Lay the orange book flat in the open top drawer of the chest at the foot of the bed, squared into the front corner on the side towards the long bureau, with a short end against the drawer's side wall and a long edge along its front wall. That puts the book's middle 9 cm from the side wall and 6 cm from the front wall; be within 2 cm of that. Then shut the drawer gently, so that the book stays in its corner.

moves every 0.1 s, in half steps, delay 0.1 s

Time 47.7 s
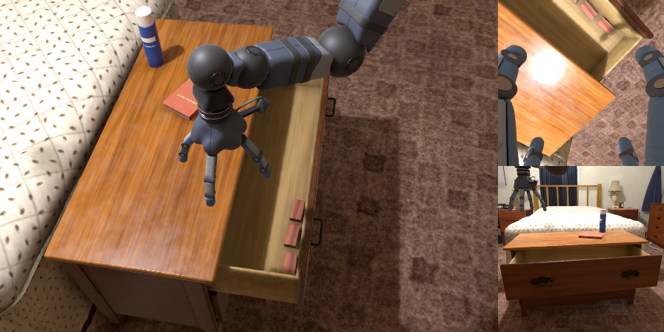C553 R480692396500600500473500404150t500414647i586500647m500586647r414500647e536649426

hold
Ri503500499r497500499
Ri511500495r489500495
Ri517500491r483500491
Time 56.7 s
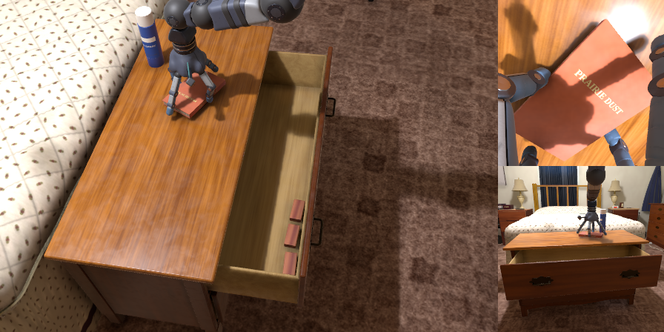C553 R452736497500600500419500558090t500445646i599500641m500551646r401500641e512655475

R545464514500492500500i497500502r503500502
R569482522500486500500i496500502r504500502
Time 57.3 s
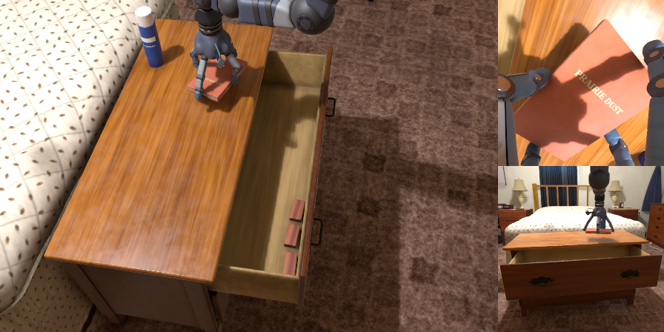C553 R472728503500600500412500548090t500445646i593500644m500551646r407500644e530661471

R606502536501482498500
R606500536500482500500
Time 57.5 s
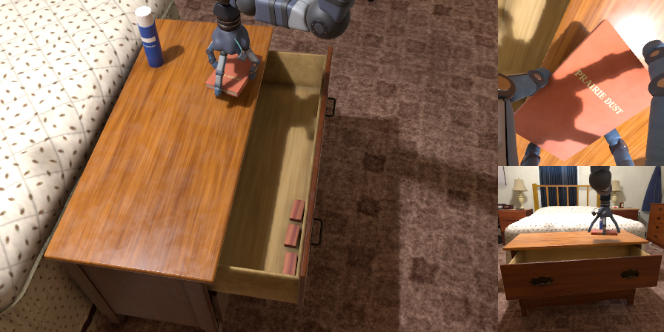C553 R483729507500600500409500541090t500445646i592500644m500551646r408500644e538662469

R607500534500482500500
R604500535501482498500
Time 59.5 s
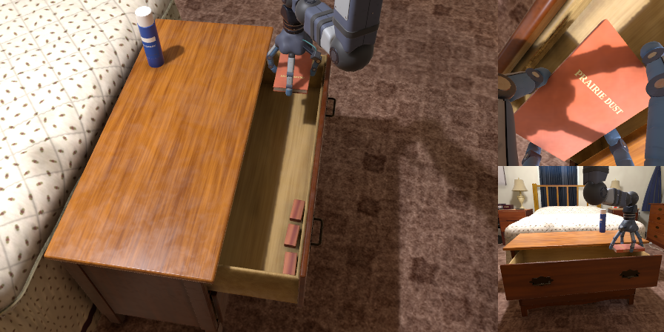C553 R522744520500600500402500518090t500445647i591500645m500551646r409500645e549677458

hold
hold
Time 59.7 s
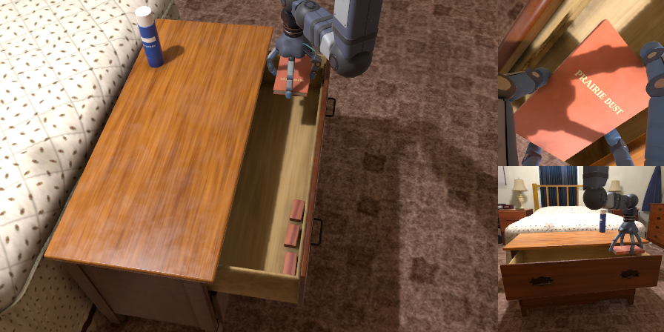C553 R522746520500600500402500518090t500445647i591500645m500551646r409500645e549680458

hold
hold
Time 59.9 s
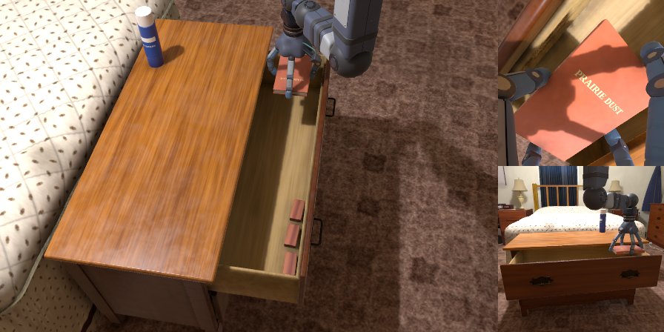C553 R522746520500600500402500518090t500445647i591500645m500551646r409500645e549680458

R500516500
R503532500
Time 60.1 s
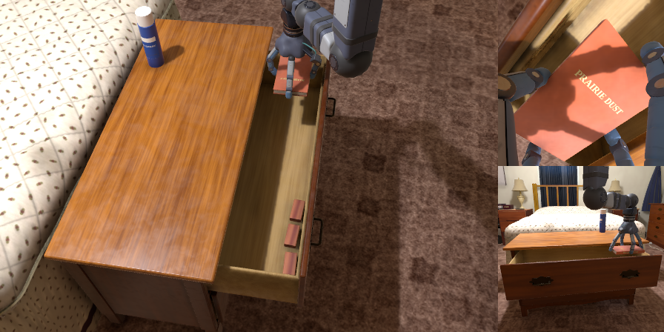C553 R522746520500600500402500518090t500445647i591500645m500551646r409500645e549680458

R503548500
R502556501500500500500
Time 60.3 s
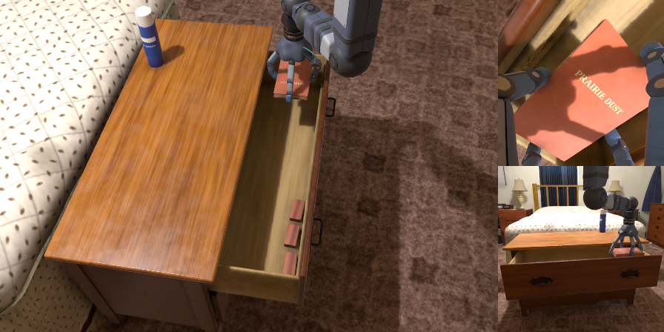C553 R522751520500600500402500518090t500445647i591500645m500551646r409500645e549680459

R497558500
R494556501
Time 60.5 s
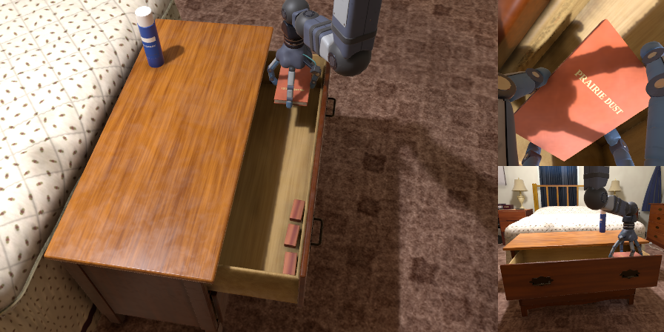C553 R523757520500600500402500518090t500445647i591500645m500551646r409500645e548680459

R494552501
R494546501
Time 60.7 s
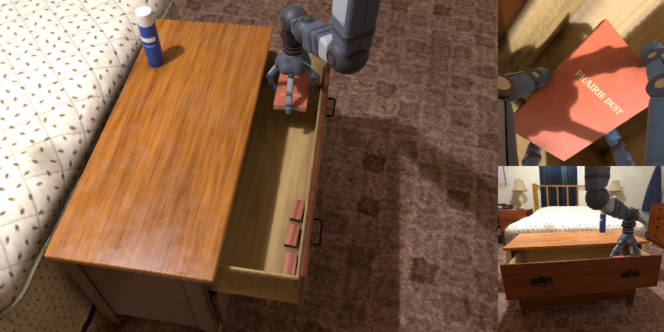C553 R522763520500600500402500518090t500445647i591500645m500551646r409500645e547680461

R496544502
R497548500
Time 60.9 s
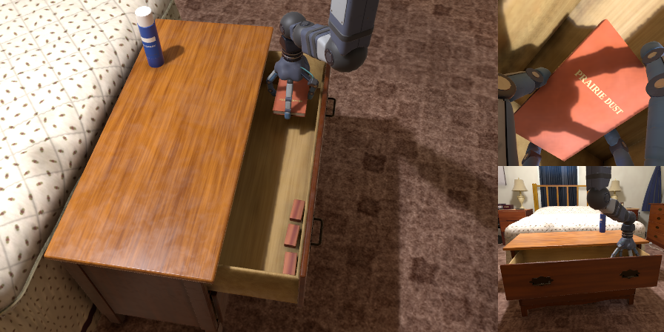C553 R521768520500600500402500518090t500445647i591500645m500551646r409500645e547680463

R500552500
R500554500
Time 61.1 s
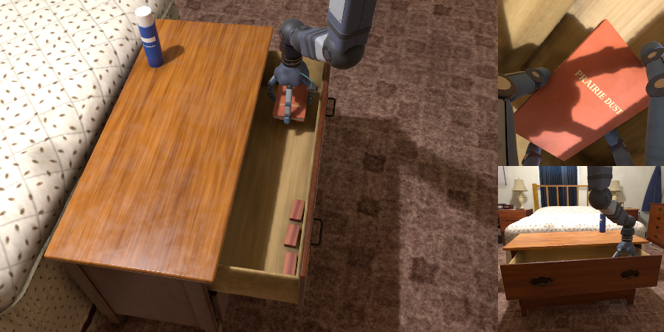C553 R521774520500600500402500518090t500445647i591500645m500551646r409500645e546680465

R500548500
R500538500
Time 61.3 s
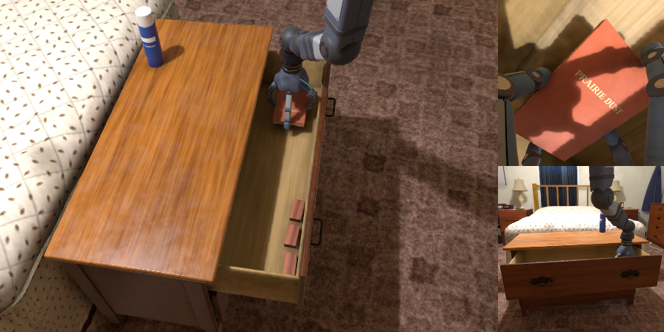C553 R521780520500600500402500518090t500445647i591500645m500551646r409500645e544680469

R500522500
hold
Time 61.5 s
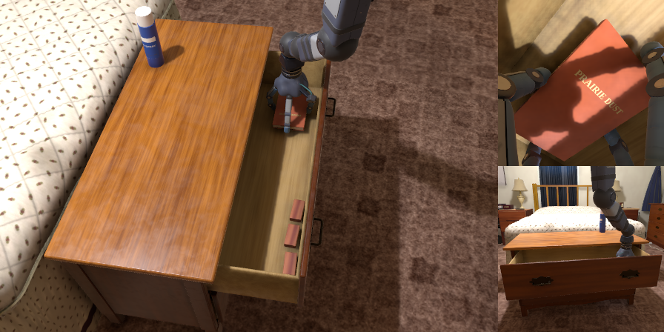C553 R521784520500600500402500518090t500445647i591500645m500551646r409500645e543680471

hold
hold
R500500500
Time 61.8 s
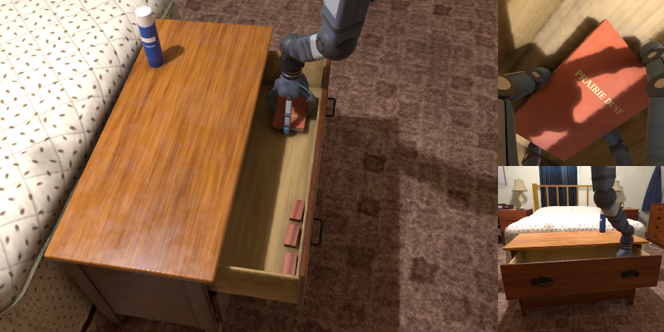C553 R521784520500600500402500518090t500445647i591500645m500551646r409500645e543680472

R500504500
R499508502
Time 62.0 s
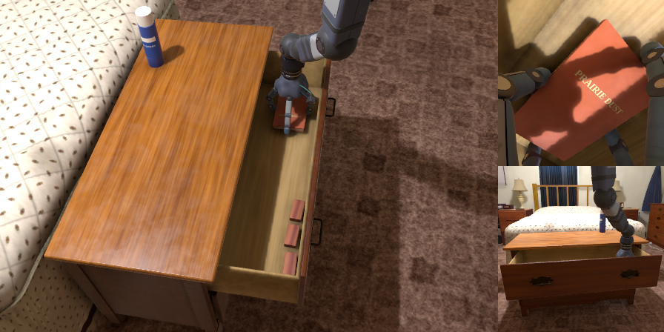C553 R521784520500600500402500518090t500445647i591500645m500551646r409500645e543680472

R499508502
R500508500
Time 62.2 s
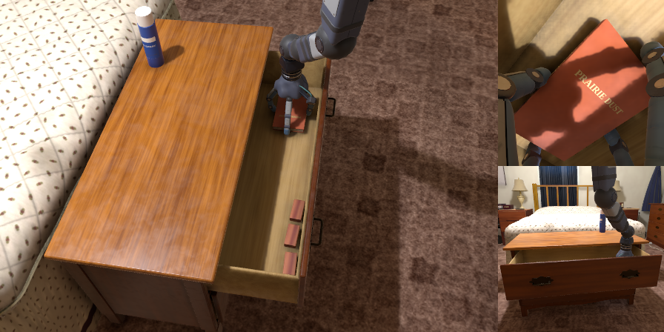C553 R521785520500600500402500518090t500445647i591500645m500551646r409500645e542679473

R501508498
R502508501
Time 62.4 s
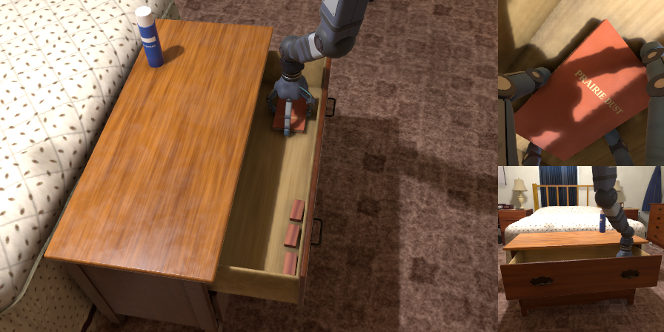C553 R521786520500600500402500518090t500445647i591500645m500551646r409500645e542679474

R499508502
R500498500
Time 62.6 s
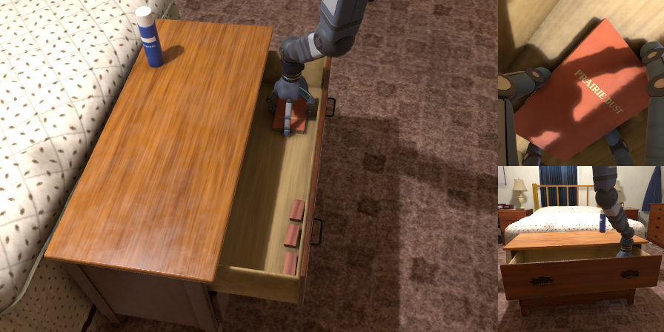C553 R521787520500600500402500518090t500445647i591500645m501551646r409500645e541679475

hold
hold
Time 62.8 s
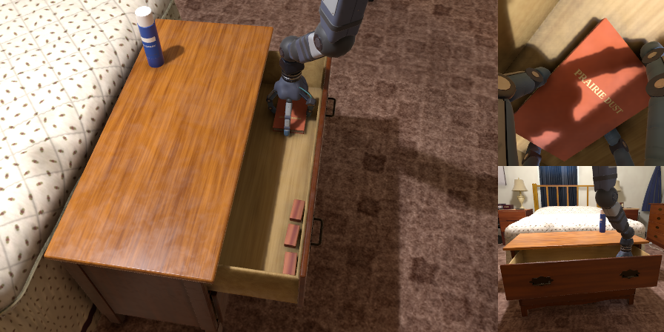C553 R521787520500600500402500518090t500445647i591500645m500551646r409500645e541679475

hold
hold
hold
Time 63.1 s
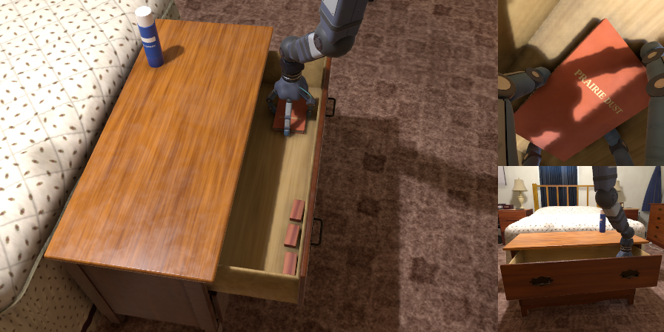C553 R521787520500600500402500518091t500444647i591500645m500551646r409500645e541679475

R500500500t500517498m500477496
Rt500504500m500494500
Rt500499500m500501500
hold
Rm500501500
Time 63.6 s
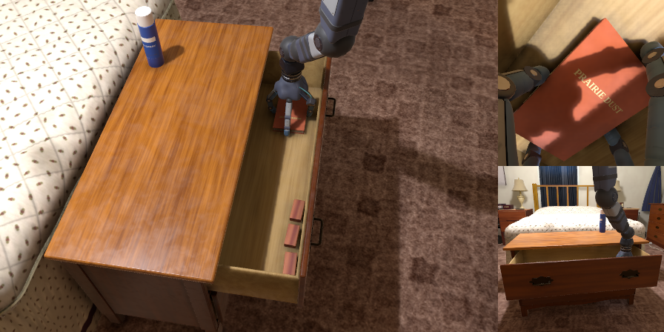C553 R521787520500600500402500518094t500442647i591500645m500552646r409500645e541679475

Rt500499500
Rm500501500
Rt500499500m500501500
R500498500501500496500
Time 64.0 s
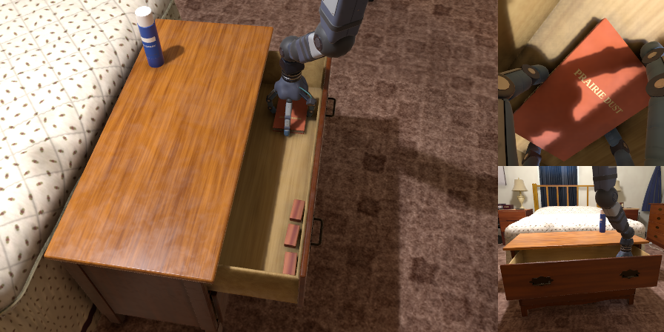C553 R521787520500600500402500518096t500441647i591500645m500553646r409500645e542679474

R500494497505500486500
R496490495509498479500t500501500
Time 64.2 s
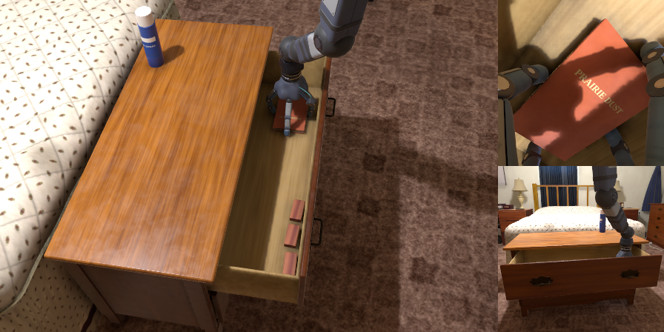C553 R521786520502600501402502518097t500441647i591500645m500554646r409500645e541679474

R495488494510498477500
R492490494510500480500t500502500
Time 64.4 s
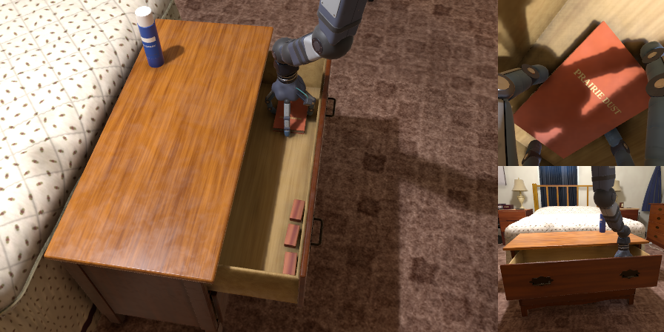C553 R521785519511599504402510518097t500441647i591500645m500554646r409500645e540679473

R486494489507500488500t500501500i506500497m500501500r494500497
R479498484t500498500i514500492m500505500r487500492
